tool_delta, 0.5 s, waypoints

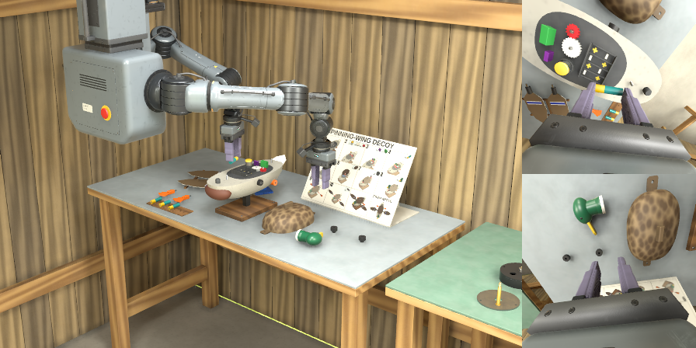R 196 959 2585, 0 100 0, -74 0 67, 33. L -112 915 2773, 0 100 0, -43 0 -90, 48. Base. Camera 1941, 0 34 94, 100 1 0

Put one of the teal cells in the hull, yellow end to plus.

R500500500 L553476524501500533490 B500500500
